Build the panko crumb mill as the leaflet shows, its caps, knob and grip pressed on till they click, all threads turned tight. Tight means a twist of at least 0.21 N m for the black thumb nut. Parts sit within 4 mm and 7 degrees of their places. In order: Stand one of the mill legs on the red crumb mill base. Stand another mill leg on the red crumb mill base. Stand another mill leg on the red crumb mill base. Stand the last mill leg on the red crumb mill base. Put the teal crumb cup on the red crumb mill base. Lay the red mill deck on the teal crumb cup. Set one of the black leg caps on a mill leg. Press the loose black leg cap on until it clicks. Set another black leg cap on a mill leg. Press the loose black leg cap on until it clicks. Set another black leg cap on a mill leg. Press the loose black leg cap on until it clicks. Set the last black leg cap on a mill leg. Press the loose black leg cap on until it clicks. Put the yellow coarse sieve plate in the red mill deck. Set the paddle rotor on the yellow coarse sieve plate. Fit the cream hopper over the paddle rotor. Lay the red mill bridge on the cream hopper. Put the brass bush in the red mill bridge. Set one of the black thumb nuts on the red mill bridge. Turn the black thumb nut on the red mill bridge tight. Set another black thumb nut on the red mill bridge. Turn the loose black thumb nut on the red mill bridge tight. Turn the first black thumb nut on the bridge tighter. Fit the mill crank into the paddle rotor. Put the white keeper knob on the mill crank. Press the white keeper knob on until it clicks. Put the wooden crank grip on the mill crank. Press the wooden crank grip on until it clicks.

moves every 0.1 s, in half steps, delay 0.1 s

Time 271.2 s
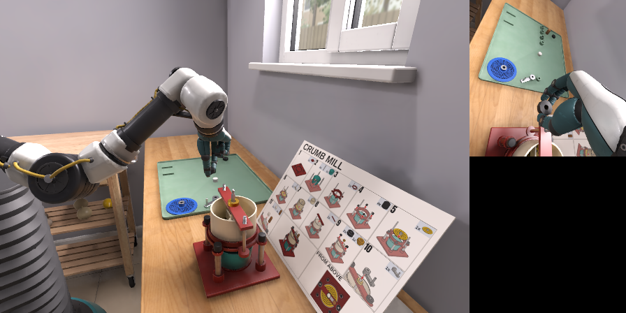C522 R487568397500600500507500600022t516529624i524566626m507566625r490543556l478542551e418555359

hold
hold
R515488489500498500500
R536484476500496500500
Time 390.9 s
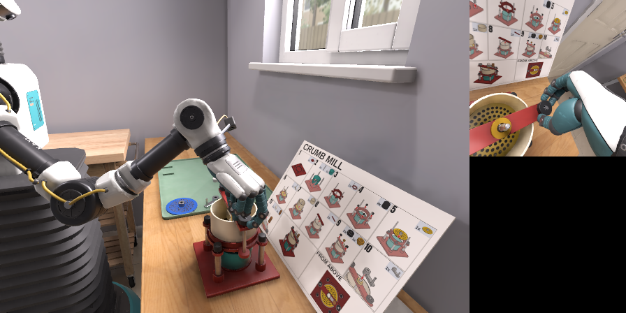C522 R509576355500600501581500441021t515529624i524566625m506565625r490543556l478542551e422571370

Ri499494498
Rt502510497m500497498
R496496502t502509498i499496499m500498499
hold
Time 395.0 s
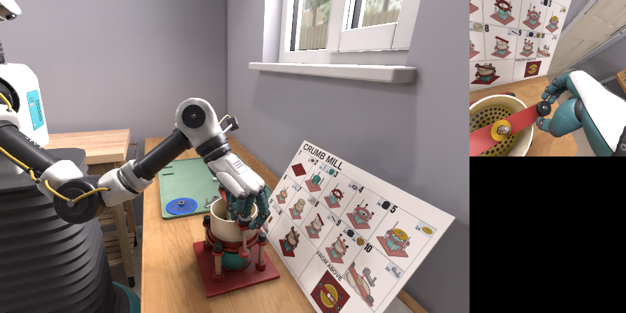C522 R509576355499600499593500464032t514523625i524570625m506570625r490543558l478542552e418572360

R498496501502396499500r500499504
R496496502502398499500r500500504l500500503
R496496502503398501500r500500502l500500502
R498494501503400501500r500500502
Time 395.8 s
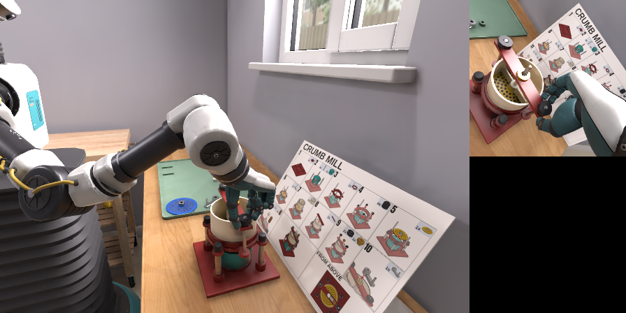C522 R509576355500600500560500580032t514523625i524570625m506570625r490541565l479539560e424555350

hold
hold
Rt500504500i500497500m500498500
R498496501t500507500i500495500m500495500
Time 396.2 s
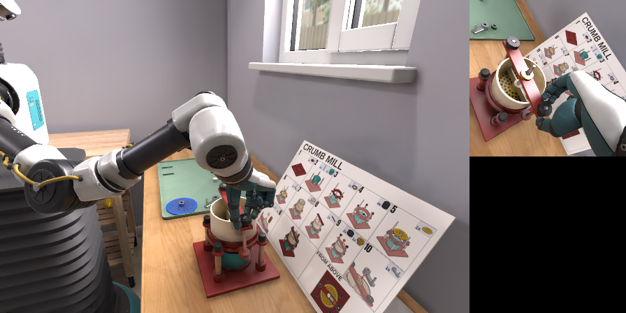C522 R509576355500600500558500581032t515523625i524570625m506570625r490540566l479539560e424554350

R498496501499502498500i500495500
Rt500506500i500494500m500495500
R496496500500502500500t500502499i500499500m500499500
R496496500500506500500t501512496i499494498m500495498r500500499l500500499
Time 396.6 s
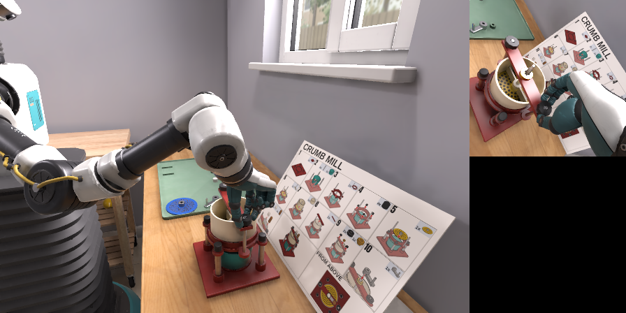C522 R509576355500600500559500581023t515528625i524566626m506566626r490540566l479539560e424555350

R496496502498518501500t502523492i498490496m499490496r500500497l500500497
R496496502498530501500t503529489i498485495m499487494l501500497
R496494502500534500500r500500497
R496494502502532499500m500488495r500500497l501501497
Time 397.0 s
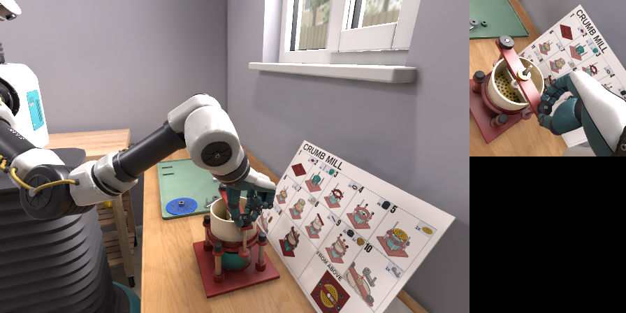C522 R509576355500600499570501571019t514530624i524565625m506564625r490540563l479539557e421559348

R496494502499526498500
R496494502499520498500r500500497
R496494502500518500500r500501497l500500498
R498494501500516500500
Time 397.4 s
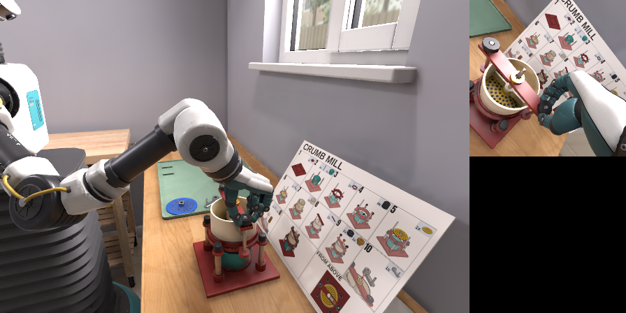C522 R509576355500600500581500558019t514531624i524565625m506565625r490540560l479540554e418562346

R499496503500512500500t505527490r500501498l500500498
R496496502500510500500
Ri497485495r500501498l500501499
hold
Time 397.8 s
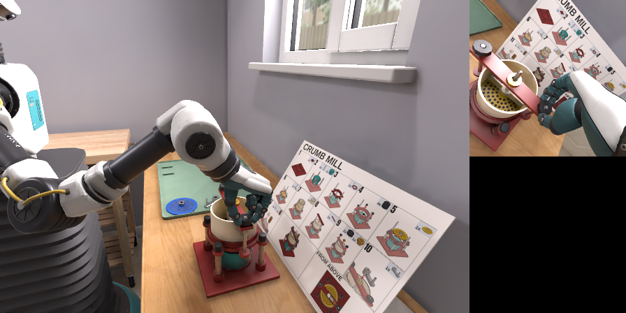C522 R509576355500600500586500551019t514531624i524565625m506565625r490541557l479540552e418563346

hold
R498494501500516500500r499501499l500501499
R498494501500532500500
R497494503499536498500
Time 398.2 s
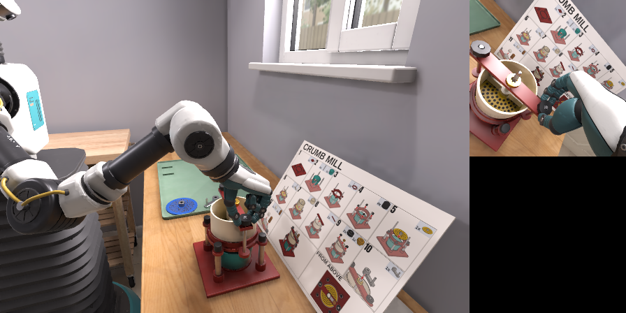C522 R509576355500600500590500544019t514530624i524565625m506564625r490542556l478541551e417564347

R496496502497532499500
R496494502500528500500
R498494501500526500500
R498496501500520500500
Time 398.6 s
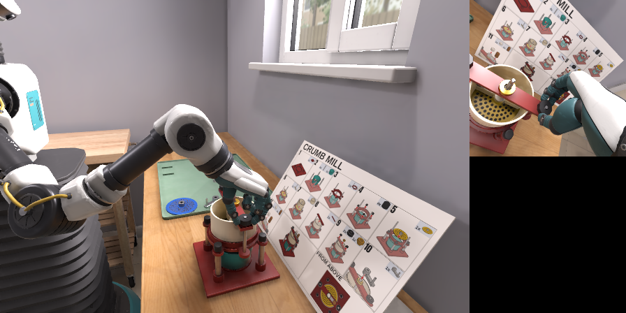C522 R509576355500600500597500524019t514530624i524565625m506564625r490543556l478542551e416567348

R496494502500516500500
R496494502500512500500t506527490
R498496501498510501500
hold
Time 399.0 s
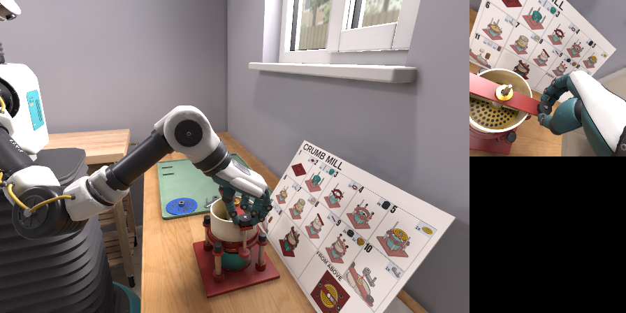C522 R509576355500600500599500513019t515530624i524565625m506564625r490543556l478542551e416568350

R497494503500502500500
R496494502
hold
hold
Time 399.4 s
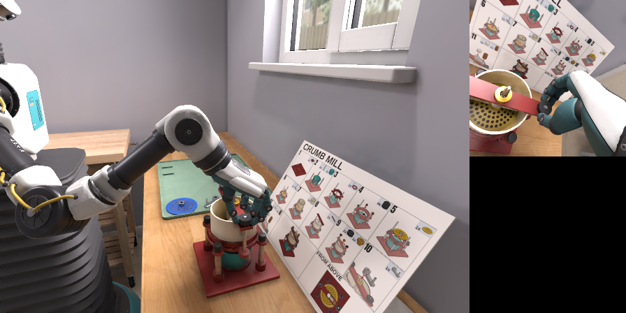C522 R509576355500600500599500511019t515530624i524565625m506564625r490543556l478542551e416568350

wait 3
R496492502
hold
hold
R498494501
hold
R498494501500508500500
R496492502499524498500
R497492503499534498500
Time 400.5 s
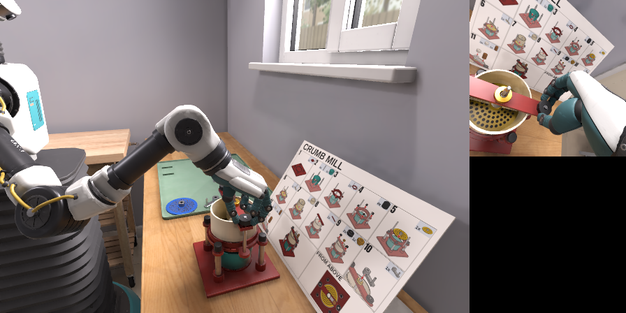C522 R509576355500600500600500507019t516530624i524565625m506564625r490543556l478542551e416569352

R497494503500534500500
R496494502500530500500
R498494501500528500500
R498494501500522500500
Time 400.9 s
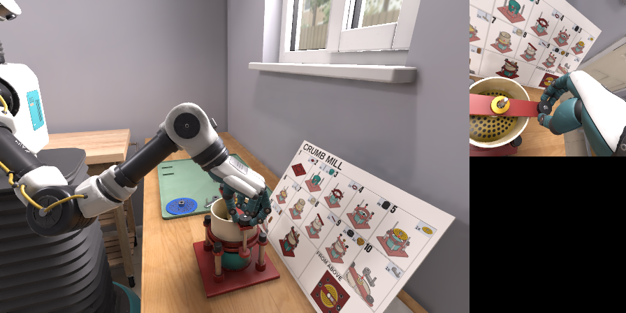C522 R509576355500600500599500484019t514530624i524565625m506564625r490543556l478542551e417571357

R498494501500518500500
R496494502498514501500
R496494502498512501500
R496494502500508500500
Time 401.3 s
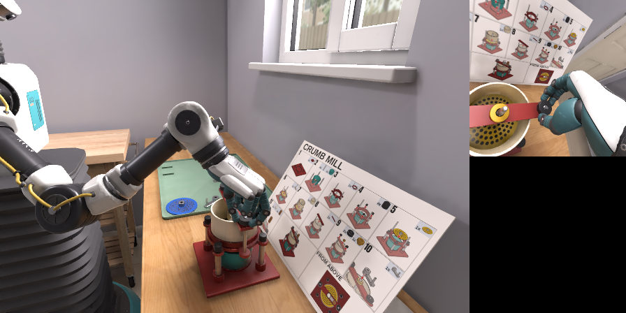C522 R509576355500600500596500472019t514530624i524565625m506564625r490543556l478542551e418572360

hold
hold
hold
R498492501500516500500
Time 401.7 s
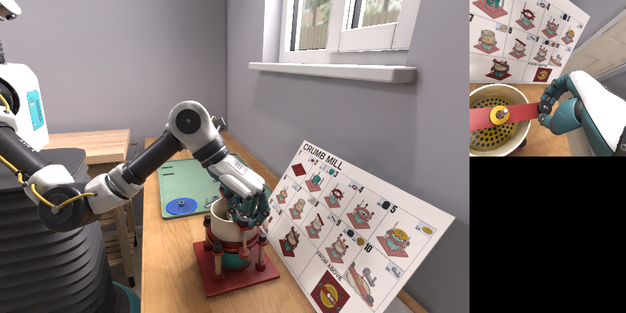C522 R508576355500600500595500470019t514530624i524565625m506564625r490543556l478542551e418572360

R499492503500530500500t508527490i497484495
R497494503500534500500
R496494502498530501500
R498494501497526499500
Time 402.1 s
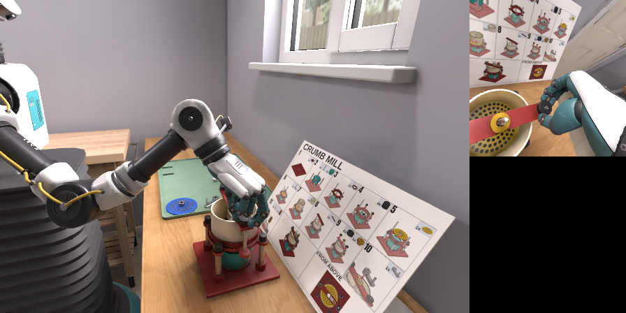C522 R508576355500600500588501453019t514530624i523565625m506564625r490543556l478542551e420572366

R498494501499524498500
R496494502500520500500
R496494502500516500500
R498494501500512500500
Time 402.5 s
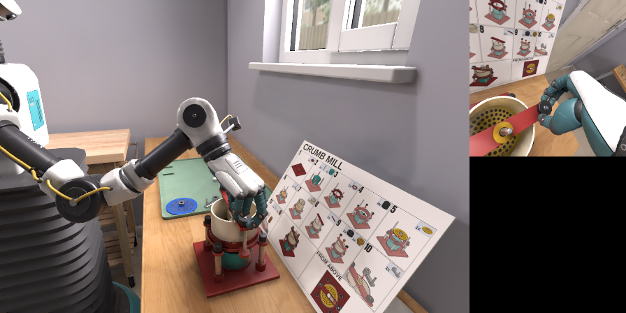C522 R508576355500600500580500440019t514530624i523565625m506564625r490543556l478542551e422571370

R498494501500510500500t509528489
hold
hold
hold
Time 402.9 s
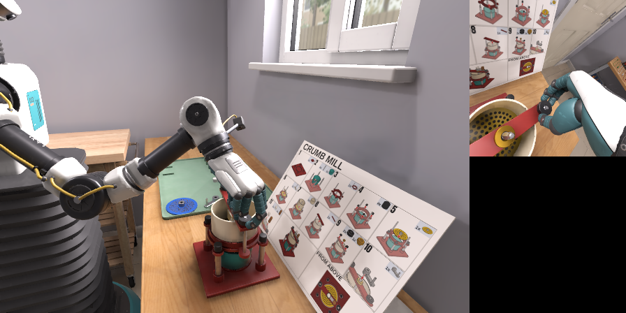C522 R509576355500600500577500436019t513530624i523565625m506564625r490543556l478542551e422571371

R496494502500514500500
R496494502500528500500
R497494503500534500500
R499494503500530500500t510528489
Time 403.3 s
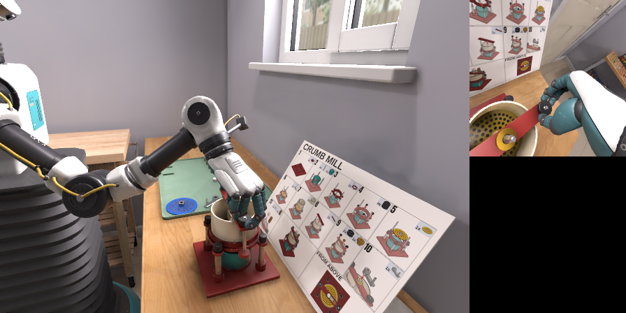C522 R508576355500600500569500428019t513530624i523565625m506564625r490543556l478542551e424570374

R498494501500526500500
R497492499498524501500
R496494500498520501500
R496494502500516500500
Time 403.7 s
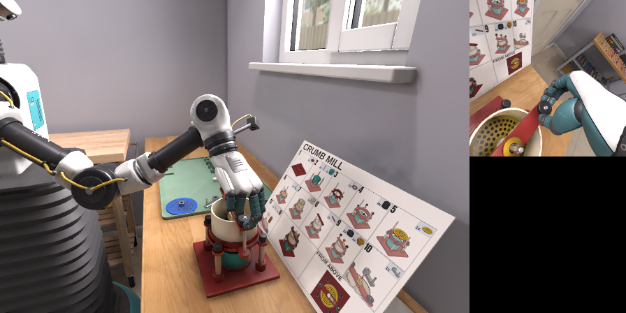C522 R509576355499600500555500417019t513530624i523564625m506564625r490543556l478542551e425568378

R498494501500512500500t512528489
R498494501500510500500
hold
hold
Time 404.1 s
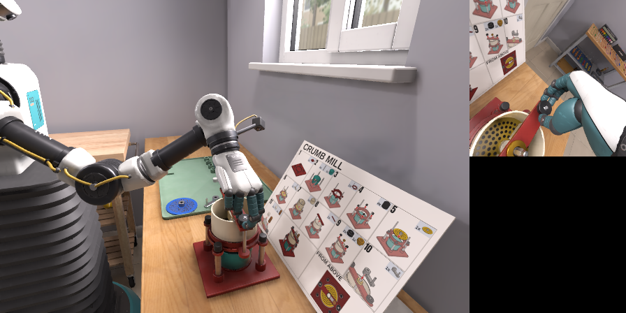C522 R509576355499600500549500413019t513530624i523564625m506564625r490543556l478542551e426567379

R498494501499514498500
R498494501499524498500
R498494501500528500500
R496494502500526500500
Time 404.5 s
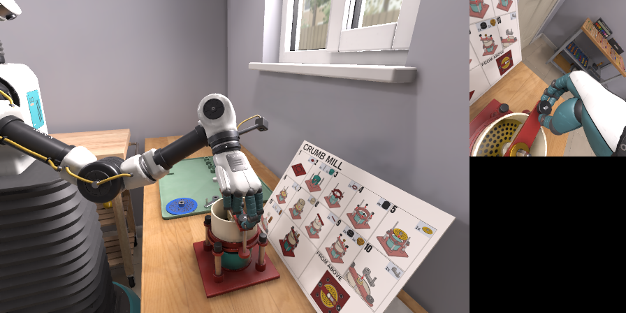C522 R509576355500600500540500408019t513530624i523564625m506564625r490543556l478542551e428564381

R496494502500522500500t513528488
R496494502500520500500
R498494501500516500500
R498494501500514500500
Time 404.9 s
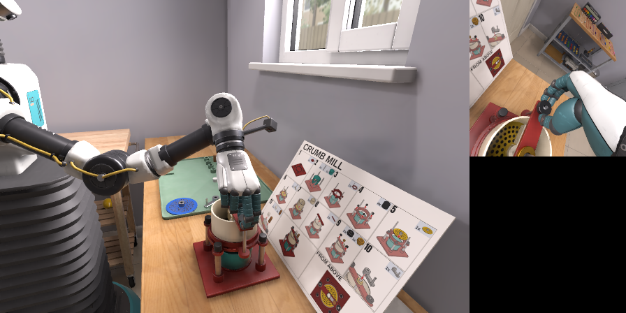C522 R508576355500600500526500403019t513530624i524564625m506564625r490543556l478542551e429561383

R498494501500512500500
Rt514528489
R496494502500506500500
hold
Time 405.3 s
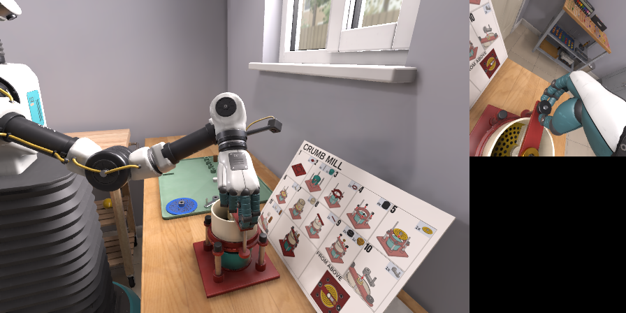C522 R509576355500600500520500402019t513530624i524564625m506564625r490543556l478542551e430560384

R498494501
hold
hold
Rt515528488i497484494
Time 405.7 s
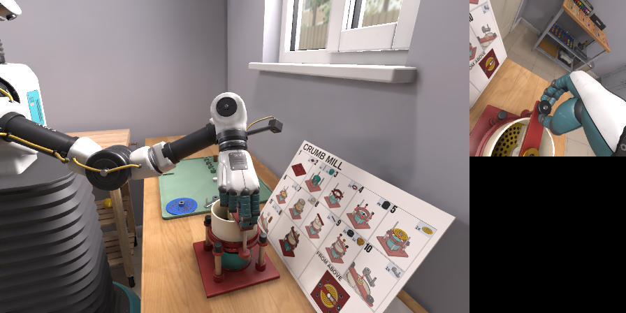C522 R509576355499600500519500402019t513530624i524564625m506564625r490543556l478542551e430560384

R496494502500506500500
R496494502500518500500
R498494501500524500500
R498494501500524500500
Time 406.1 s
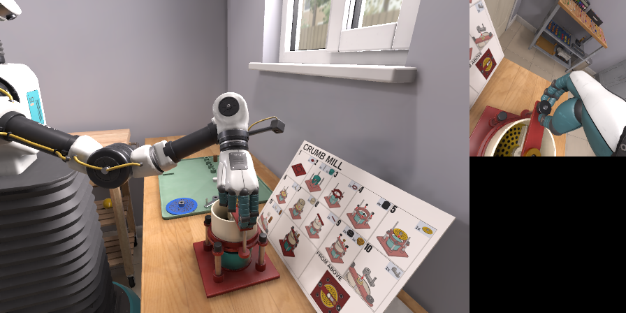C522 R509576355499600500511500401019t513530624i523564625m506564625r490543556l478542551e431557385

R498494501499522498500
R496494500499518498500
R496494500500516500500
R497494499500512500500
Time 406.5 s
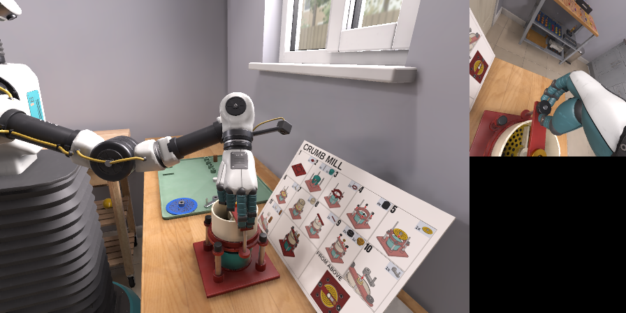C522 R508576355500600500499500400019t513530624i523564625m506563625r490543556l478542551e433554386

R498494501500508500500
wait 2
Rt512522493i498488496m499492497
Rt504508498i499496499m500497499
Rt500499500i500501500m500501500
